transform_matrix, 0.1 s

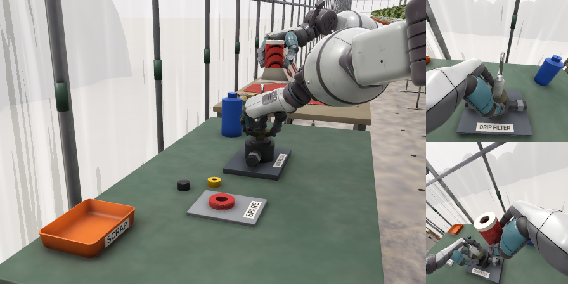R 761 -122 1024, 0 79 -62, 100 0 0, 30, tips 23 24 153, 22 92 155, 8 56 79. L 761 60 859, 15 -55 -82, -97 -26 0, 29, tips 20 -23 153, 22 -91 155, 9 -54 80. Base. Camera 556 1124 1171, 29 -91 -31, -95 -31 1
right matrix: 0.002 1.000 0.002 0.761 0.616 -0.003 0.787 -0.122 0.787 0.000 -0.616 1.024; gripper: 0.030; thumb: 0.023 0.024 0.153; index: 0.022 0.092 0.155; middle: 0.008 0.056 0.079
left matrix: 0.212 -0.966 0.150 0.761 -0.794 -0.260 -0.550 0.060 0.570 -0.002 -0.822 0.859; gripper: 0.029; thumb: 0.020 -0.023 0.153; index: 0.022 -0.091 0.155; middle: 0.009 -0.054 0.080
base: 0.000 0.000 0.000

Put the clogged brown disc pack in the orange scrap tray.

right matrix: 0.001 1.000 0.003 0.760 0.616 -0.003 0.788 -0.122 0.788 0.001 -0.616 1.025; gripper: 0.015; thumb: 0.028 0.067 0.139; index: 0.030 0.047 0.138
left matrix: 0.211 -0.966 0.152 0.761 -0.793 -0.260 -0.551 0.061 0.572 -0.005 -0.821 0.886; gripper: 0.014; thumb: 0.024 -0.052 0.146; index: 0.026 -0.062 0.147; middle: 0.009 -0.055 0.080
